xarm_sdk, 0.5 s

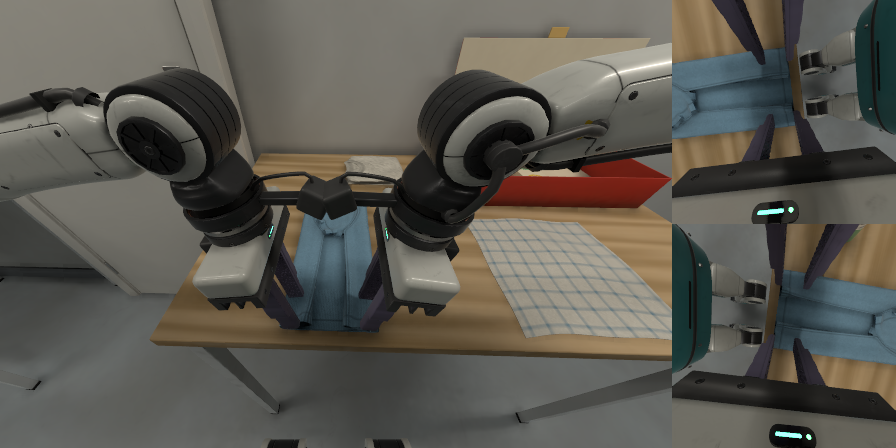R 310 -49 857, 1 17 -98, 100 -3 0, 35. L 313 65 856, 0 -16 -99, -100 2 0, 36. Base. Head 0 43. Camera 153 0 1168, 73 0 -68, 0 -100 0
right.set_servo_cartesian([309.6, -48.5, 856.8, 179.8, -10.0, 88.3])
right.set_gripper_position(233)
left.set_servo_cartesian([313.1, 64.6, 856.2, -179.9, -9.3, -91.2])
left.set_gripper_position(241)
base.move(0.0, 0.0, 0.0)
head.move(0.0, 42.9)

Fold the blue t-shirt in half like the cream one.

right.set_servo_cartesian([310.8, -46.4, 839.4, 179.8, -10.0, 88.4])
left.set_servo_cartesian([313.3, 62.8, 839.6, -180.0, -9.4, -91.1])
left.set_gripper_position(239)
